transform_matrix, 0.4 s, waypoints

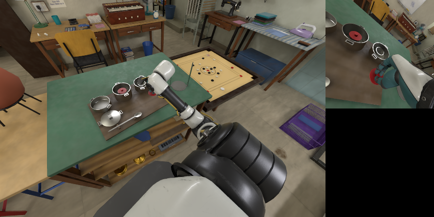R 475 -380 94, 0 0 -100, 96 -27 0, 5, tips 16 36 124, 24 55 125, 6 58 125, -10 41 57, -22 41 51. Base. Camera 68 -58 586, 43 -44 -79, -69 -73 3
matrix: 0.273 0.962 -0.003 0.475 0.962 -0.273 0.002 -0.380 0.001 -0.004 -1.000 0.094; gripper: 0.005; thumb: 0.016 0.036 0.124; index: 0.024 0.055 0.125; middle: 0.006 0.058 0.125; ring: -0.010 0.041 0.057; little: -0.022 0.041 0.051
base: 0.000 0.000 0.000

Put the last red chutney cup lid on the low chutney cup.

matrix: -0.057 0.998 -0.003 0.537 0.998 0.057 0.002 -0.390 0.002 -0.002 -1.000 0.108; gripper: 0.000; thumb: 0.016 0.047 0.120; index: 0.023 0.051 0.123; middle: 0.006 0.051 0.122; ring: -0.010 0.042 0.057; little: -0.021 0.041 0.051
